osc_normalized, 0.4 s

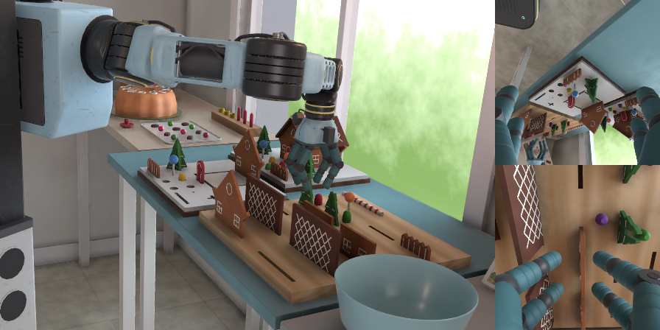R 364 -455 955, 0 1 -100, 85 -53 -1, 30, tips 19 -23 131, 19 23 131, -19 23 131, -19 -23 131. L 414 219 1057, 16 -51 -85, 97 25 3, 112, tips 19 66 131, 19 -66 131, -19 -66 131, -19 66 131. Base. Camera -769 -978 1352, 82 49 -29, 53 -85 6

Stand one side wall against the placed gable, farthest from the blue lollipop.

[-0.018, -0.071, -0.153, 0.001, -0.010, 0.005, 0.46, 0.000, 0.000, 0.000, 0.000, 0.000, 0.000, 0.000, 0.000, 0.000, 0.000, 0.000, 0.000, 0.000, -0.002, 0.001, 0.000, 0.000, 0.000, -1.00, 0.000, 0.000, 0.000, 0.000, 0.000, 0.000, 0.000, 0.000, 0.000, 0.000, 0.000, 0.000, 0.000, 0.000, 0.000]
